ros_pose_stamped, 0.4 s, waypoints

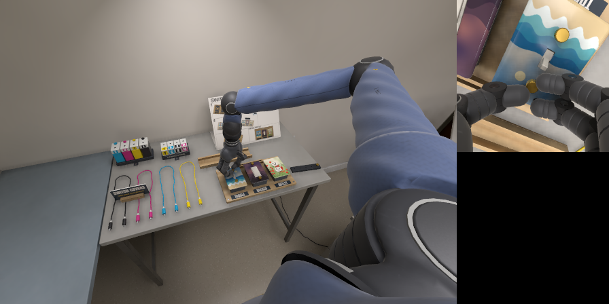R 651 -393 924, 1 0 -100, -16 99 0, 3, tips 0 -15 158, 15 12 161, -15 8 159. Base. Head -32 43. Camera 127 -52 1637, 62 -38 -69, -53 -85 0
pose: {position: {x: 0.6509, y: -0.3933, z: 0.9236}, orientation: {x: -0.081, y: 0.997, z: 0.001, w: 0.003}}
gripper: {position: 0.0028}
thumb: {thumb_x: 0.0000, thumb_y: -0.0149, thumb_z: 0.1579}
index: {index_x: 0.0152, index_y: 0.0125, index_z: 0.1606}
middle: {middle_x: -0.0152, middle_y: 0.0083, middle_z: 0.1586}
base: {forward: 0.0000, left: 0.0000, turn_left: 0.000}
head: {pan: -0.557, tilt: 0.750}

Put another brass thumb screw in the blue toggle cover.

pose: {position: {x: 0.6505, y: -0.3923, z: 0.9216}, orientation: {x: -0.081, y: 0.997, z: 0.002, w: 0.003}}
gripper: {position: 0.0000}
thumb: {thumb_x: 0.0000, thumb_y: -0.0133, thumb_z: 0.1572}
index: {index_x: 0.0152, index_y: 0.0086, index_z: 0.1586}
middle: {middle_x: -0.0152, middle_y: 0.0090, middle_z: 0.1589}
base: {forward: -0.0001, left: 0.0000, turn_left: -0.001}
